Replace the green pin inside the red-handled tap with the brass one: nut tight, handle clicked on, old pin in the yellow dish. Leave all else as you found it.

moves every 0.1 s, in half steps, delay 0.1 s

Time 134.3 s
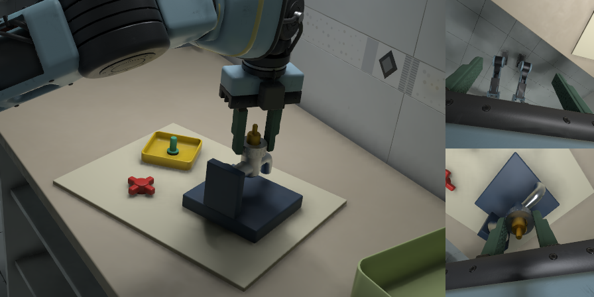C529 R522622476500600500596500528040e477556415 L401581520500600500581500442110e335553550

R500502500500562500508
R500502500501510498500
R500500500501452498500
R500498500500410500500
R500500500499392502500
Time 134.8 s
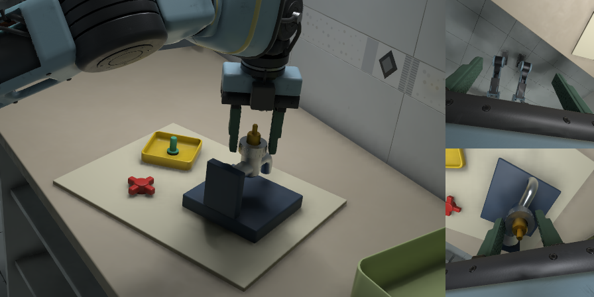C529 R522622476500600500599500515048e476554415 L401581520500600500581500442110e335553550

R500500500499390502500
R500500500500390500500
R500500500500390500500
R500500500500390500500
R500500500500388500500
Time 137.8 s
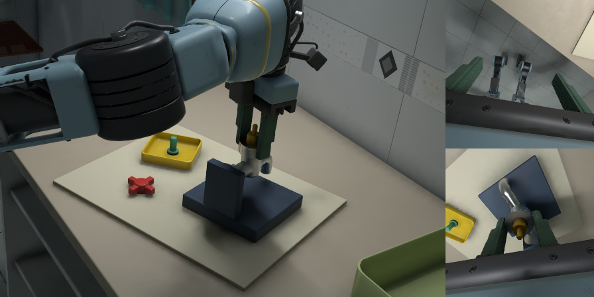C529 R522622476500600500558500418040e483570409 L401581520500600500581500442110e335553550

hold
R500500500500548500500
R500500500500594500500
R500500500500610500500e499496502
R500500500500612500500
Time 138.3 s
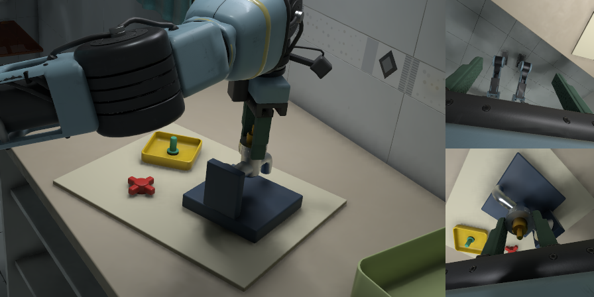C529 R522622476500600500517500401040e483569409 L401581520500600500581500442110e335553550

R500500500500610500500
R500500500500610500500
R500500500500612500500
R500500500500612500500
R500500500500612500500
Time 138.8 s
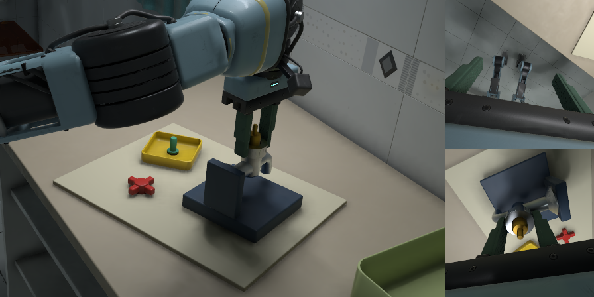C529 R522622476500600500423500436040e482567410 L401581520500600500581500442110e335553550

R500500500500612500500
R500500500500612500500
R500500500500614500500e497494501
R500500500500614500500
R498500499500612500500
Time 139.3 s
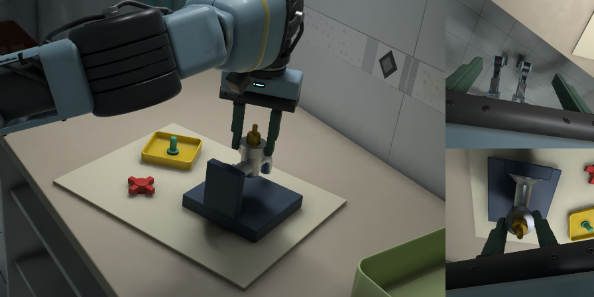C529 R522622476500600500406500534040e481565411 L401581520500600500581500442110e335553550

R498500499501612498500
R498502499500612500500
R498502499500612500500
R498502499500612500500
R498502499500612500500
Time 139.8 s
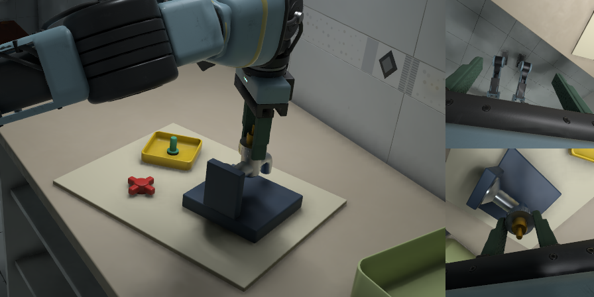C529 R522622476500600500483500599040e480562411 L401581520500600500581500442110e335553550

R498502499500612500500
R498502499500612500500
R498502499500612500500
R499502502500610500500
R499502502502612501500
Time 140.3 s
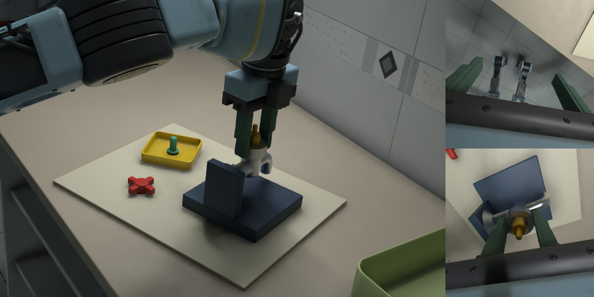C529 R522622476500600500577500564040e478558413 L401581520500600500581500442110e335553550

R500502500501612498500
R500502500500602500510
R500502500500562500508
R500500500501510498500
R500500500501452498500
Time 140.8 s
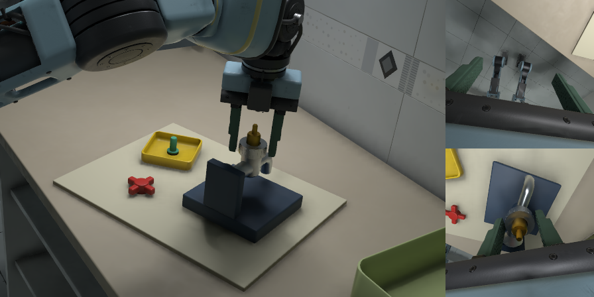C529 R522623476500600500600500491048e476554416 L401581520500600500581500442110e335553550

R500500500500410500500
R500500500498392499500
R500500500500392500500
R499500502500390500500
R500500500500390500500
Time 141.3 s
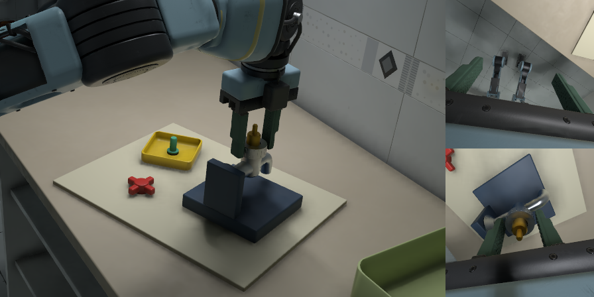C529 R522622476500600500572500569048e478558413 L401581520500600500581500442110e335553550

R500500500500390500500
R500500500497390501500
R500500500498390499500
R500500500500388500500
R500500500499390502500
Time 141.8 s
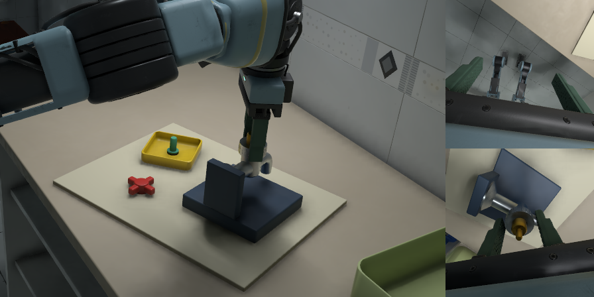C529 R522622476501600500478500597048e480562412 L401581520500600500581500442110e335553550

R500500500500390500500
R500500500500390500500
R500500500500390500500
R500500500500390500500
R500500500500390500500
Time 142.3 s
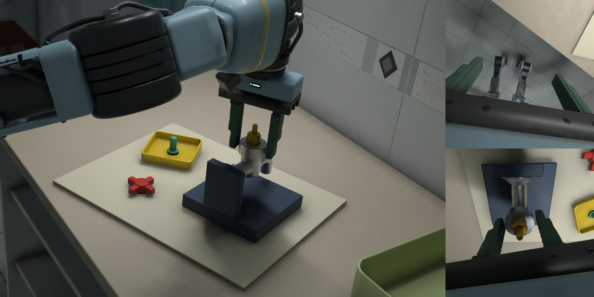C529 R522622476500600500405500531048e482565410 L401581520500600500581500442110e335553550

R500500500498390499500
R500500500498390499500
R499500502500388500500
R500500500500388500500
R500500500500390500500
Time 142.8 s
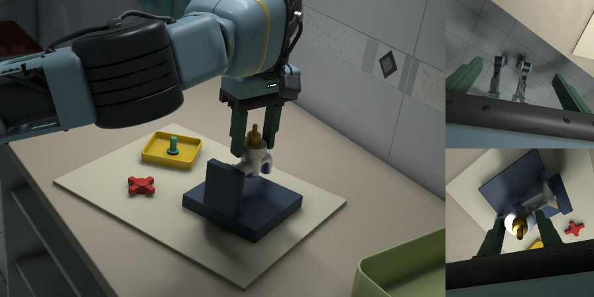C529 R522622476500600500425500433048e482567410 L401581520500600500581500442110e335553550

R500500500500392500500
R500500500500390500500
R500500500500390500500
R500500500500388500500
R500500500498396499460
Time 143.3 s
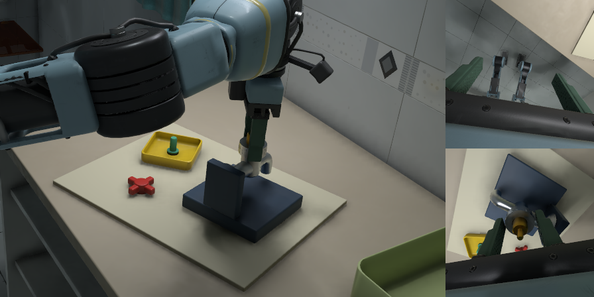C529 R522622476500600500519500402048e483569409 L401581520500600500581500442110e335553550

R500500500500432500460
R500500500500470500460
R500500500500492500490
R500500500500498500490
R500500500500500500490
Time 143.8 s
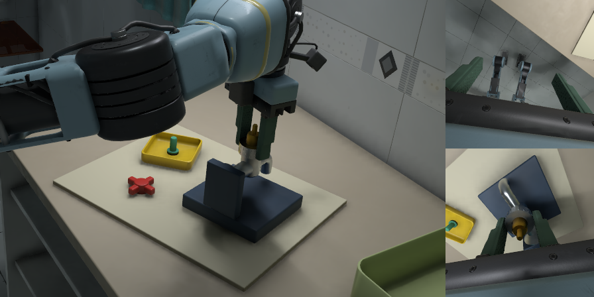C529 R522622476500600500558500418041e483570409 L401581520500600500581500442110e335553550

hold
hold
hold
R499500502500548500500
R500500500500594500500e501500503
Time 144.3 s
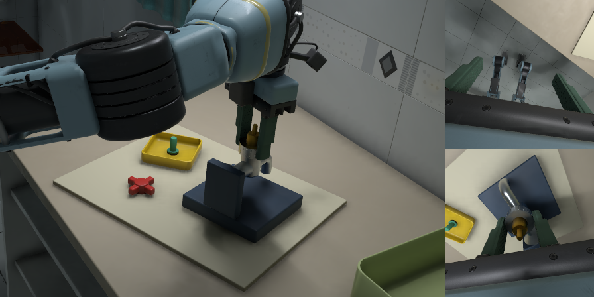C529 R522622476500600500554500416040e483570409 L401581520500600500581500442110e335553550

R500500500500610500500
R500500500500612500500
R500500500500612500500
R500500500500612500500
R500500500501612498500
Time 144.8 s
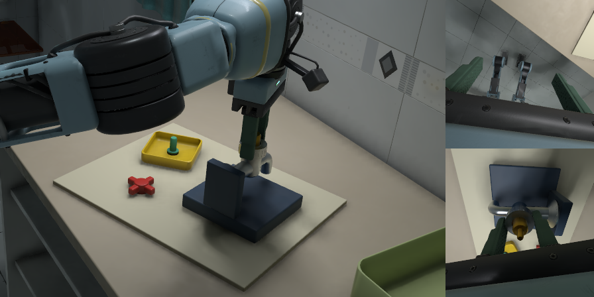C529 R522622476500600500456500410040e483569410 L401581520500600500581500442110e335553550

R500500500501612498500
R500500500501612498500
R500500500501612498500
R500500500501612498500
R500502500501612498500
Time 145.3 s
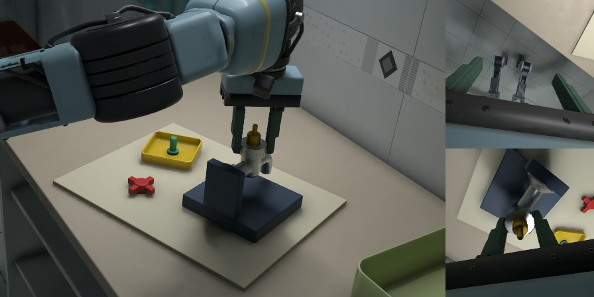C529 R522622476500600500400500493040e482566411 L401581520500600500581500442110e335553550

R500502500501612498500
R498502499500612500500
R498502499500612500500
R498502499500612500500
R498502499500612500500e498494504
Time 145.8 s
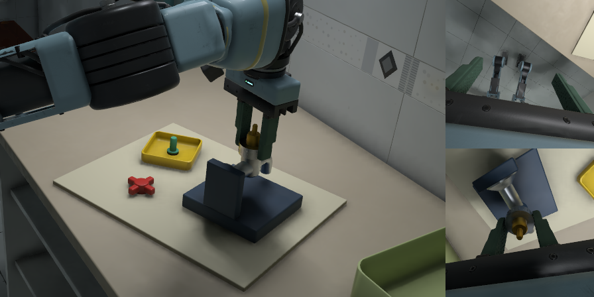C529 R522623476500600500445500583040e481563411 L401581520500600500581500442110e335553550

R498502499500610500500
R498502499500612500500
R498502499500612500500
R498502499500612500500
R497502501500612500500
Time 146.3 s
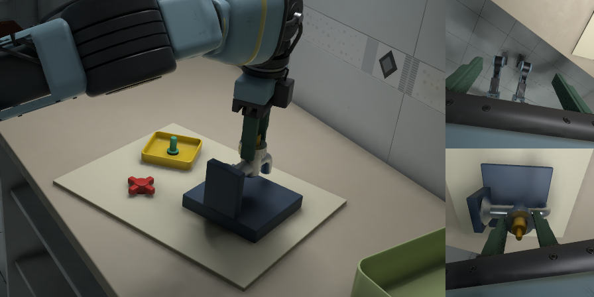C529 R522623476500600500544500590040e479560412 L401581520500600500581500442110e335553550

R499502502502612501500
R499502502502612501500
R500502500500612500500
R500502500500604500510
R500502500500562500508
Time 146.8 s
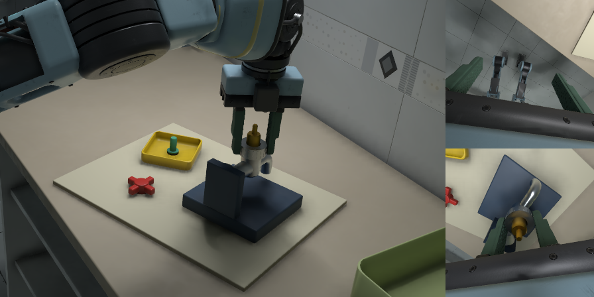C529 R522623476500600500600500507040e477556414 L401581520500600500581500442110e335553550

R500502500500508500500
R500500500500452500500
R500500500500410500500
R500500500500392500500
R500500500500388500500
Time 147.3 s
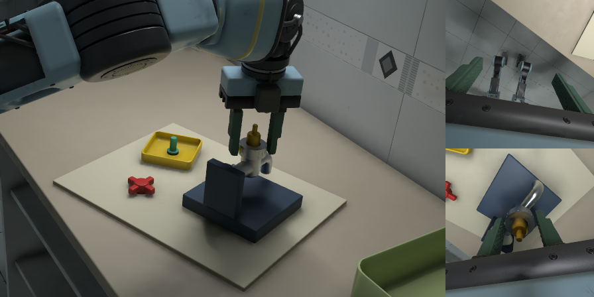C529 R522623476500600500594500534048e478557414 L401581520500600500581500442110e335553550

R500500500500388500500
R500500500500388500500
R500500500500386500500
R500500500500386500500
R500500500500388500500
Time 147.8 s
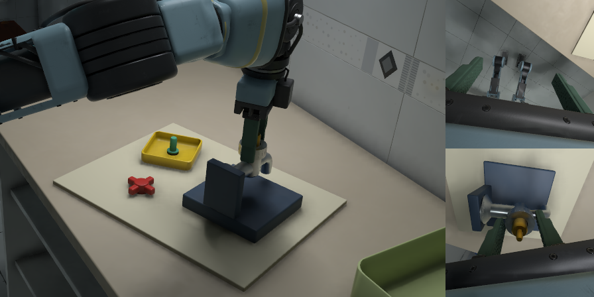C529 R522623476500600500516500599048e480561412 L401581520500600500581500442110e335553550

R500500500500390500500
R500500500500390500500
R500500500500388500500
R500500500498388499500
R500500500498388499500
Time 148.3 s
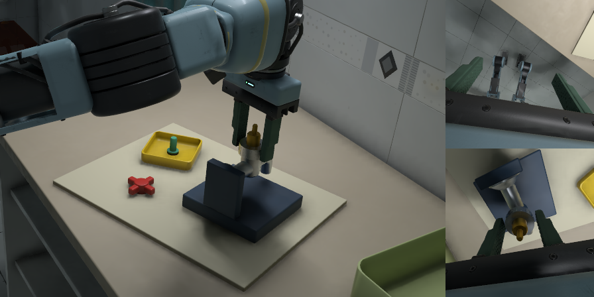C529 R522623476500600500423500564048e481565410 L401581520500600500581500442110e335553550

R499500502500388500500
R500500500500388500500
R500500500500388500500
R500500500500386500500
R500500500500388500500
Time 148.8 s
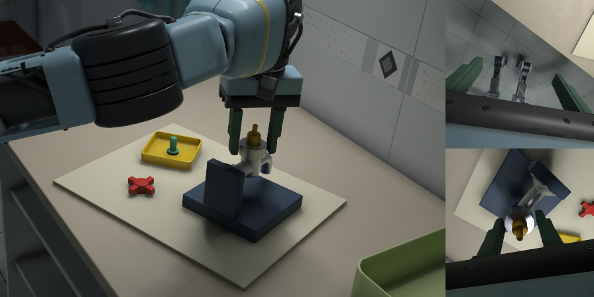C529 R522623476500600500406500465048e482567410 L401581520500600500581500442110e335553550

R500500500500396500460
R500500500500432500460
R500500500500470500460
R500500500500490500490
R500500500500498500490
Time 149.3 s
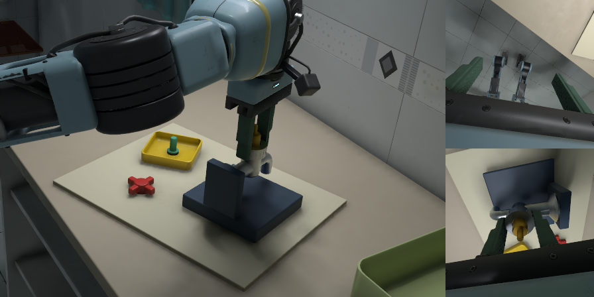C529 R522623476500600500446500416041e483569409 L401581520500600500581500442110e335553550

R500500500500500500490
hold
hold
hold
R500500500500548500500
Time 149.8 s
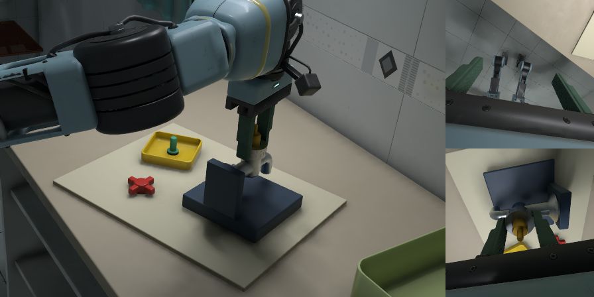C529 R522623476500600500446500416041e483569409 L401581520500600500581500442110e335553550

R500500500500594500500
R500500500500610500500
R500500500500610500500
R500500500500612500500
R500500500500614500500
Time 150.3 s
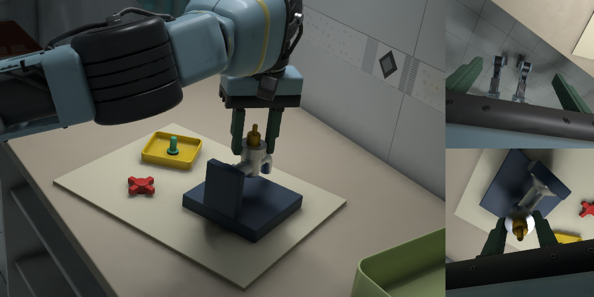C529 R522623476500600500401500486041e482567410 L401581520500600500581500442110e335553550

R500500500500612500500
R500500500500610500500
R500500500500612500500
R500500500500612500500e497496501
R500500500500612500500
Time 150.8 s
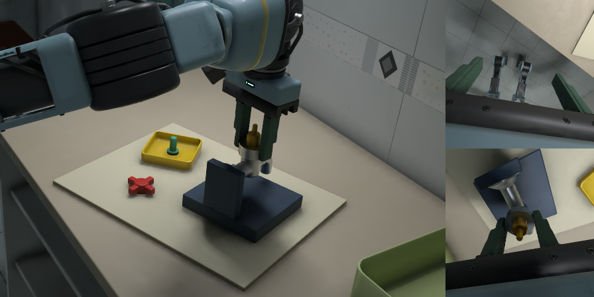C529 R522623476500600500439500579041e481563411 L401581520500600500581500442110e335553550

R500500500500612500500
R500500500500612500500
R500500500501612498500
R500500500501612498500
R500500500500612500500
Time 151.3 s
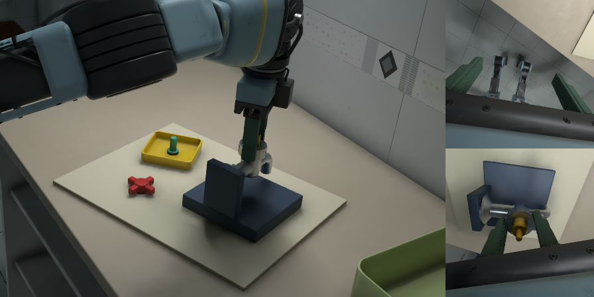C529 R522623476500600500537500593041e480561412 L401581520500600500581500442110e335553550

R500500500500614500500
R500500500501612498500
R500502500501614498500
R499502502502608501500
R500500500500568500500
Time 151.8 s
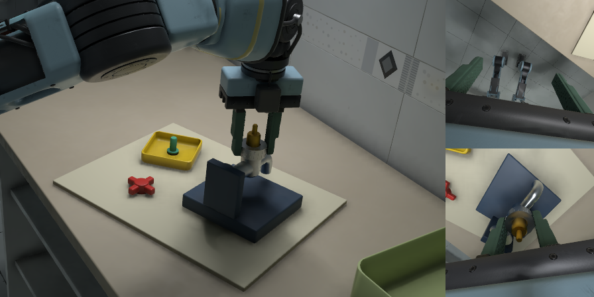C529 R522623476500600500599500517041e478557414 L401581520500600500581500442110e335553550

R501500498500530500490
R500500500500510500490
R500500500500504500490
hold
hold
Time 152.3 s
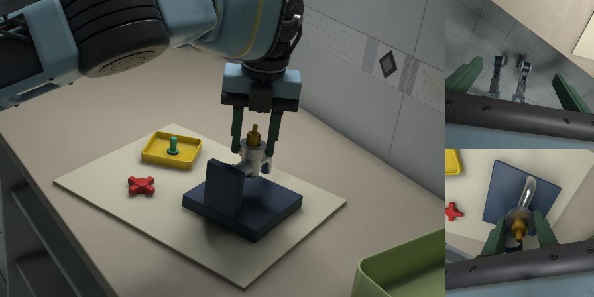C529 R522623476500600500600500496041e477556415 L401581520500600500581500442110e335553550

R500500500500504500513
hold
hold
hold
R500488500
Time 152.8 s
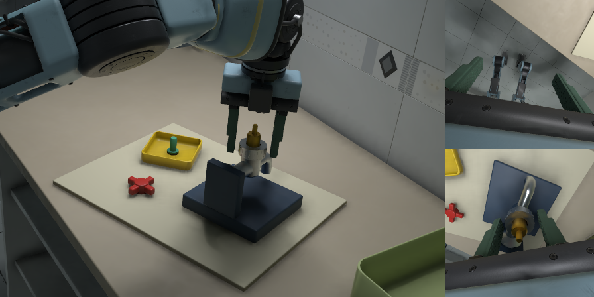C529 R522623476500600500600500495054e477556415 L401581520500600500581500442110e335553550

R500468500
R500448500
R500432500
R486434502500490500526
R458450504500476500500
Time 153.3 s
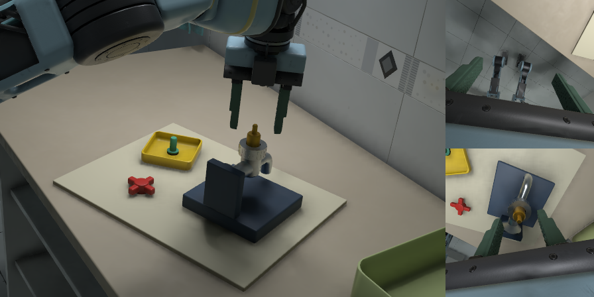C529 R522611476500600500600500495055e475552415 L401581520500600500581500442110e335553550

R435472506500466500500
R423492507500462500500
R419508507500462500500
R419518507500462500500
R422526509499462502500
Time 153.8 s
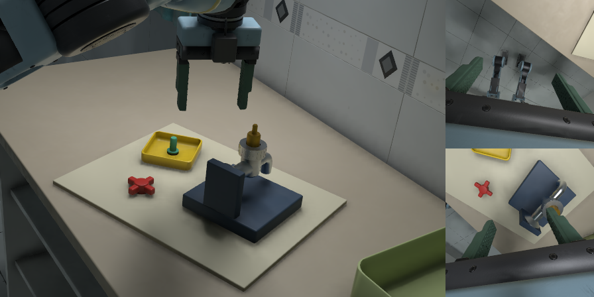C529 R503607478501600500596499528080e472547408 L401581520500600500581500442110e335553550

R425536508499464502500
R432548507501464503500
R440556504502462501500
R452566503500462500500
R462574504500462500500
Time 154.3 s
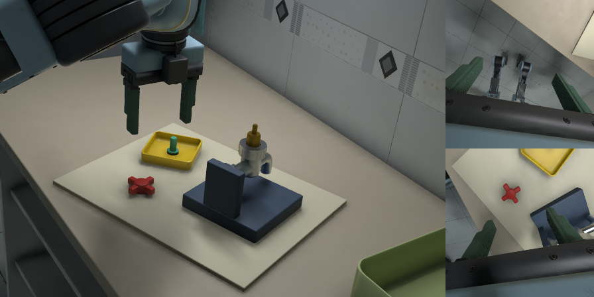C529 R485619480501600500580499559080e472549405 L401581520500600500581500442110e335553550

R474572503499462502500
R487562500499464502500
R496544500500472500500
R500520500502486501500
R500504500
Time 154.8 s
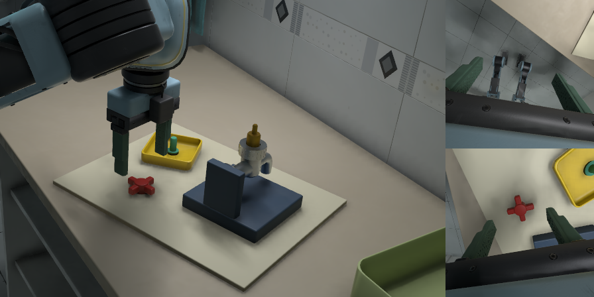C529 R480635480500600500559500581080e476554408 L401581520500600500581500442110e335553550

R500500500500500500500
hold
R500506500500500500490
R502518501
R502532501500502500500
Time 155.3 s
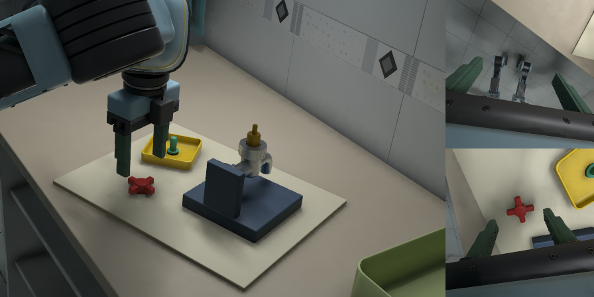C529 R480636480500600500558500581070e476555408 L401581520500600500581500442110e335553550

R502544501
R500544500
R498534499
R498522499
hold
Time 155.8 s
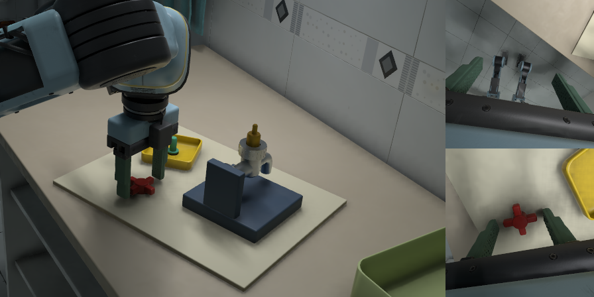C529 R480646480500600500559500581070e478557411 L401581520500600500581500442110e335553550

hold
R500500500500500500460
R500500500500500500460
R500500500500500500460
R500500500500500500460
